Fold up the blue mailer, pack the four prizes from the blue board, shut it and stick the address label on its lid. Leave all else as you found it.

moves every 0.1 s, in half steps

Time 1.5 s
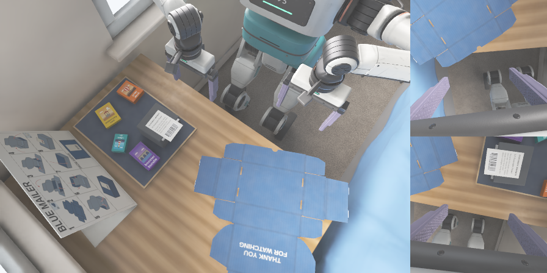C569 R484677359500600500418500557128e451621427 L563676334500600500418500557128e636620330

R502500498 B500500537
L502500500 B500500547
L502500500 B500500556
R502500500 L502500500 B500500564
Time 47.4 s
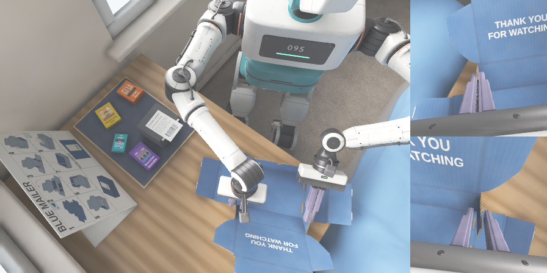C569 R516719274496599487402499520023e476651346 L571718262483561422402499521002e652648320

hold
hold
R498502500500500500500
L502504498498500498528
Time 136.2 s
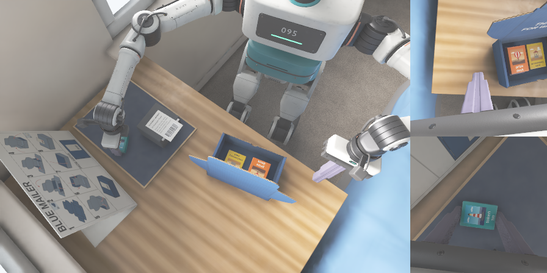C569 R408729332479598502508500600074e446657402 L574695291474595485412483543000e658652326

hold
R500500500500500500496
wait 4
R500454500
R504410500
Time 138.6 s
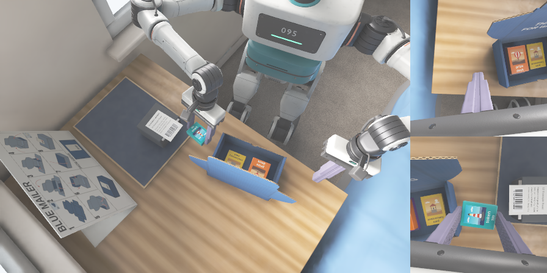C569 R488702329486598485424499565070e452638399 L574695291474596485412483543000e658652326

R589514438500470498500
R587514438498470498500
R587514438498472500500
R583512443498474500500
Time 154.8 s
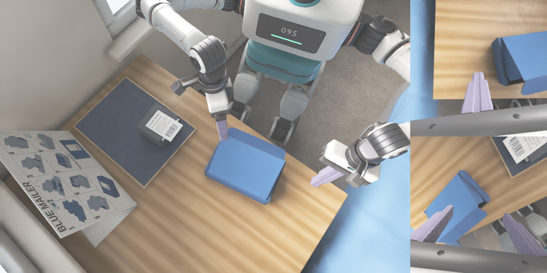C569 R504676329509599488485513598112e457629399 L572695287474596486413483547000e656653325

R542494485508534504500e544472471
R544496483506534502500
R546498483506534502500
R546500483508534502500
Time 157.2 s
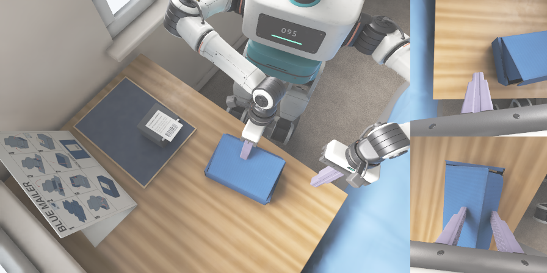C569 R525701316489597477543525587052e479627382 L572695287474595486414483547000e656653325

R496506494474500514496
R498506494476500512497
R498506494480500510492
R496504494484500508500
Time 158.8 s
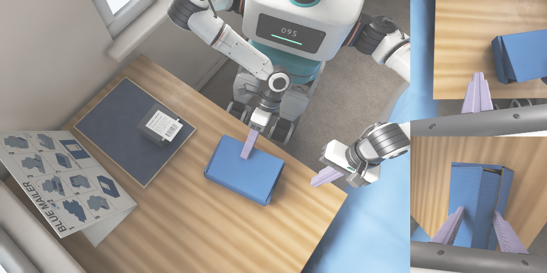C569 R525709317474582449537557573062e483621384 L572695287474596486413483547000e656653325

R508508514518500490508
R508510516520500488500
R506510514518500490506e492508498
R506510512520500492500
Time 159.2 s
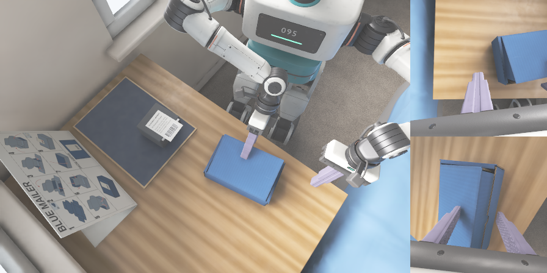C569 R527711320481590461540544580077e480623384 L572695287474595486413483547000e656653325

R506510512522500490503
R506514512520500488500
R506516510520500490500
R504518508520500490500
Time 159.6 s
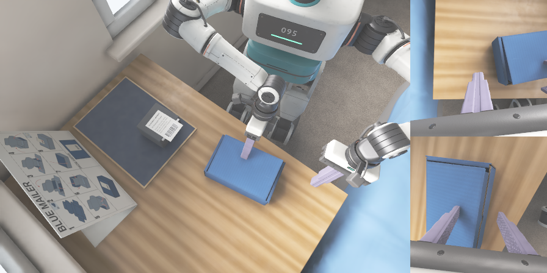C569 R528713322487596474543530585080e478627382 L572695287474596486413483547000e656653325

R504518506518500492500
R502518504510500496500
R500520502
R500514502
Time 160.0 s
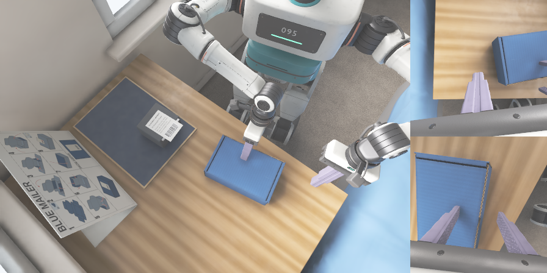C569 R528717322490598481544521587080e478631380 L572695287474596486413483547000e656653325

R500502502
R500478500
R500452500
R500438500
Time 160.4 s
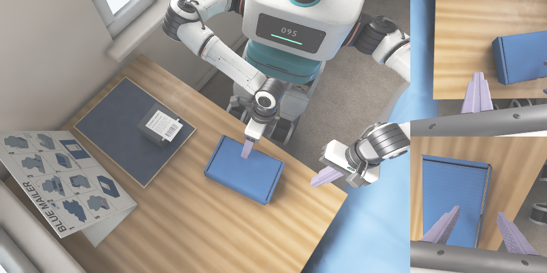C569 R528710323491598481544521587080e478629381 L572695287474596486413483547000e656653325

R500442500
R500464498
hold
hold
R500500500
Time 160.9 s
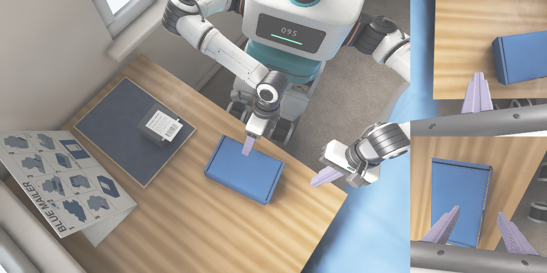C569 R528704322491598481544521587080e478626383 L572695287474596486413483547000e656653325

R496498500500502500469
R478492504500516502500
R460488507498530506500
R454486509498534508500e500476516
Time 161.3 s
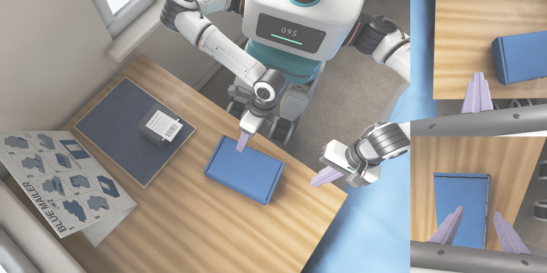C569 R524702323487597482554522581065e477625384 L572695287474596486413483547000e656653325

R452484511498536508500
R452484511498536508500
R452484511498536508500
R454484509498536508500
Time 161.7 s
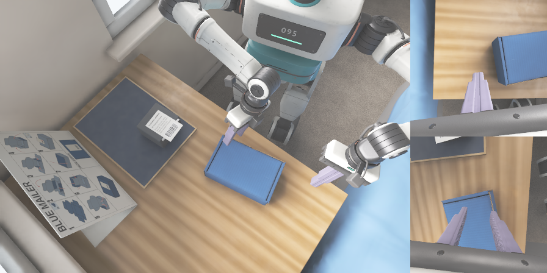C569 R512698325475596486574528561049e477620388 L572695287474596486413483547000e656653325

R454484511500536508500
R454486511500536508500
R452486511498536508500
R452488511498536508500
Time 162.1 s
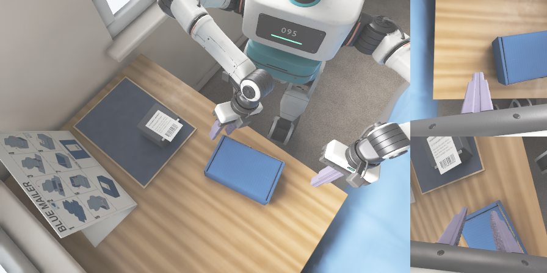C569 R501695328467594494587533537049e477618389 L572695287474596486413483547000e656653325

R452492511498534508500
R452496511498534508500
R452498511498536508500
R452502509498536508500
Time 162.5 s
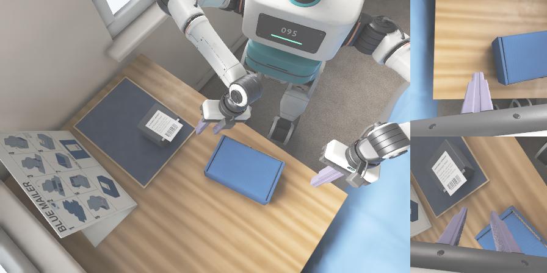C569 R492694330462592501591538515049e476618390 L572695287474596486413483547000e656653325

R452506509498536508500
R452508511498536508500e500502498
R450510513498534508500e500502498
R452510513498534508500
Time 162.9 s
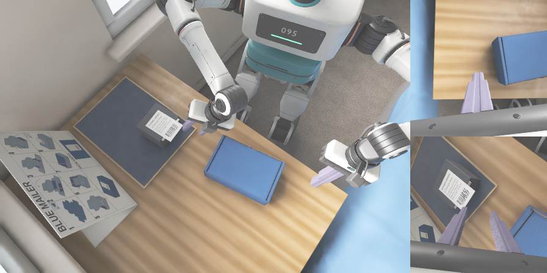C569 R481696332458590511590543489049e476619390 L572695287474595486413483547000e656653325

R450514513498536508500
R448520513498536508500
R448524515498536508500
R446528517498536508500
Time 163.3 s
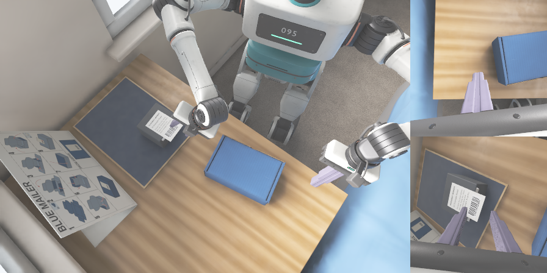C569 R468701335457587523578548461049e473622389 L572695287474595486413483547000e656653325

R450528515498532506500
R470518511500518504500
R490506504500506502500
hold
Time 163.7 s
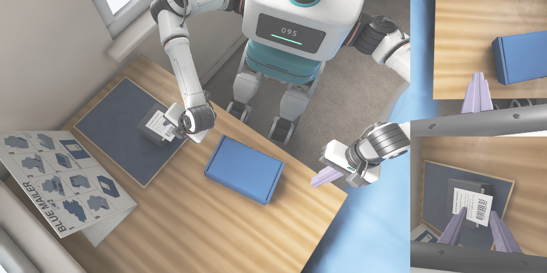C569 R462704337459587528572550452049e471625388 L572695287474596486413483547000e656653325

hold
R504512498
R504524500
R498528504
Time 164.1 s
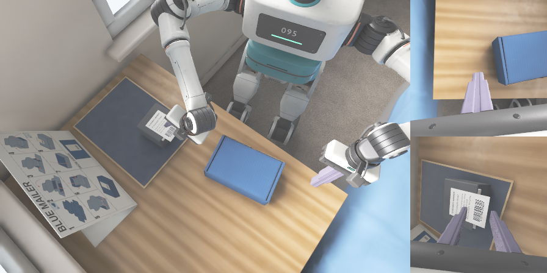C569 R463707337458587528572550452049e471626387 L572695287474596486413483547000e656653325

R492526508e480520502
R488526508e476522504
R488526508
R492514506
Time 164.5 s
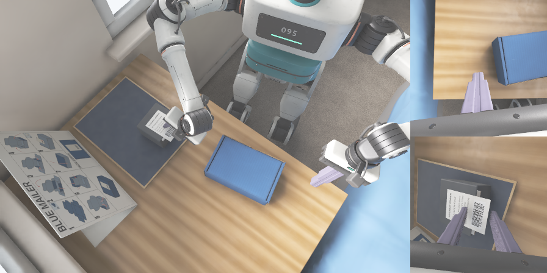C569 R460713339458587528572550452049e467630388 L572695287474596486413483547000e656653325

R494500504
R496490502
R498486500
R500484500
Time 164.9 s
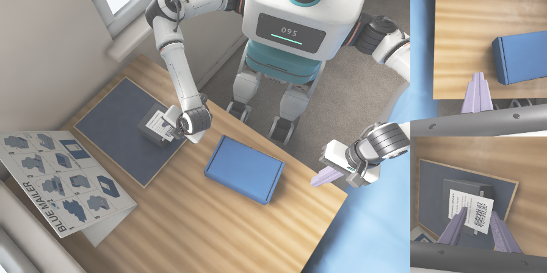C569 R459711339458587528572550452049e467629389 L572695287474596486413483547000e656653325

R500484500
R498486502
R498486502
R496486502
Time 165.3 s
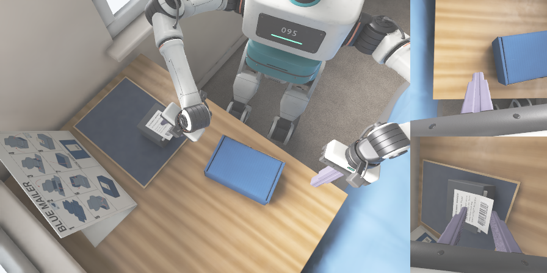C569 R459708340458587528572550452049e467628390 L572695287474596486413483547000e656653325

R496486502
R494488504
R494490504500500500487
R500496500
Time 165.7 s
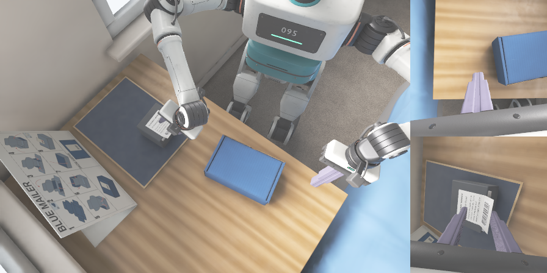C569 R458705340459587528572550452049e466627391 L572695287474596486413483547000e656653325

R506504496500500500475
R510508494
R508508494
R504506496
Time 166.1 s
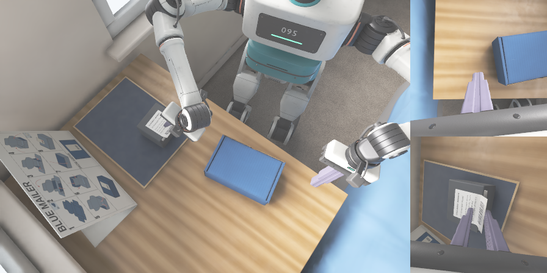C569 R460706339459587528572550452024e467627390 L572695287474596486413483547000e656653325

hold
hold
R500500500500498500476
hold
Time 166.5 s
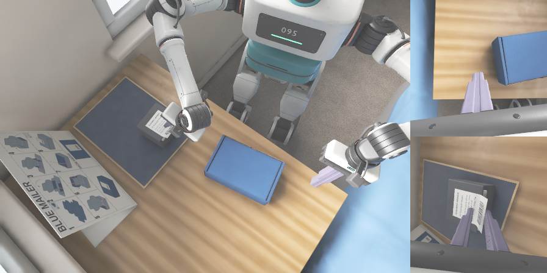C569 R460707339458587528572550452024e467628390 L572695287474596486413483547000e656653325

R500500500500500500500
hold
hold
hold
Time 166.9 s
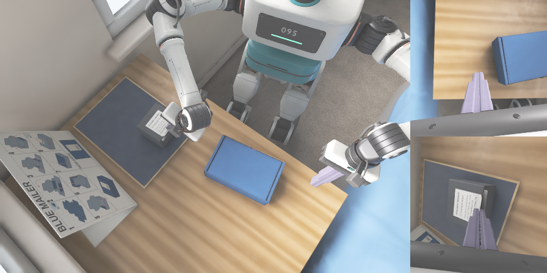C569 R460707339458586528572550452000e467628390 L572695287474596486413483547000e656653325

hold
hold
R506482498
R510462494
R514452492
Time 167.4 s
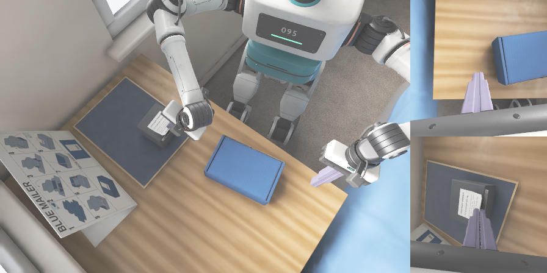C569 R461701338458587528572550452000e468626390 L572695287474596486413483547000e656653325

R510452494
R508450496
R508448494
R516454492500490504500
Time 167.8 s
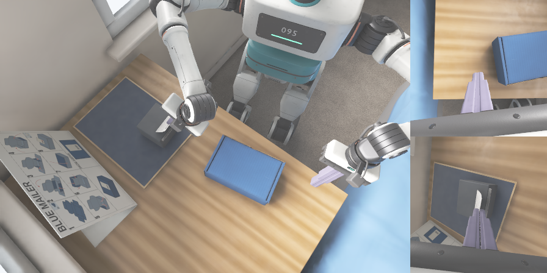C569 R463691337459587528572550452000e471622390 L572695287474596486413483547000e656653325

R526464488498478508500
R534478485496472510500
R538492483498470512500
R540500481498468512500
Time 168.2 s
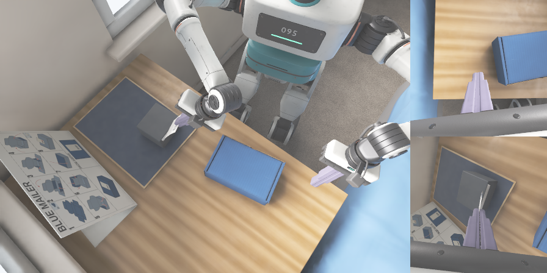C569 R471686334446583515577556469000e475618391 L572695287474596486413483547000e656653325

R542502481496466510500
R542500481496466510500e524480502
R542500481498466512500
R542500481498466512500
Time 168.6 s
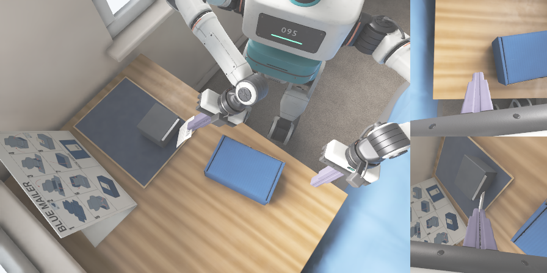C569 R481686330437578497577562488000e481614391 L572695287474596486413483547000e656653325

R542500479496468510500
R542500479496468510500
R540500481498466512500
R540500481498466512500
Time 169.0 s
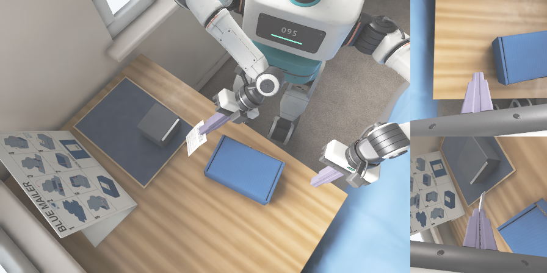C569 R490686325433572479572569506000e485611390 L572695287474596486413483547000e656653325

R540500481496468510500
R540500481496468510500
R542500481498466510500
R542500481498466512500
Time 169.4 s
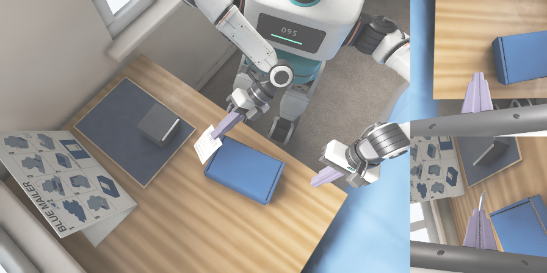C569 R499686321436565460562575522000e489610390 L572695287474596486413483547000e656653325

R542500483496468512500
R542504483496466510500
R540506483498466510500
R538510485498468512500e516494500
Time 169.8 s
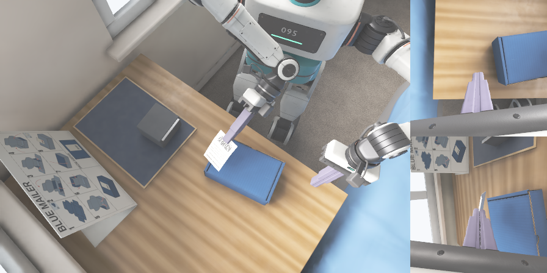C569 R508687318443559443548581535000e492609390 L572695287474596486413483547000e656653325

R540514485496468512500e516496500
R540518483496466510500e512502496
R540522483498466510500
R540526481498468510500
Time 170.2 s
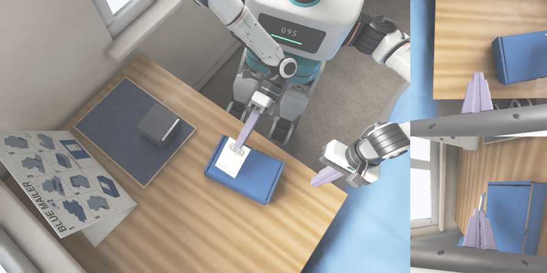C569 R516691315453553429533585542000e495609389 L572695287474596486413483547000e656653325

R536528479498472510500
R522516486498482506500
hold
R500500500
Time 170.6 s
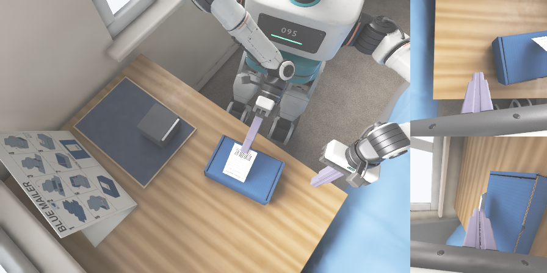C569 R521694312461550423522587545000e497611387 L572695287474596486413483547000e656653325

hold
R500504500 L498500500
R502514500 L488506502
R502524502 L480510504502500500500
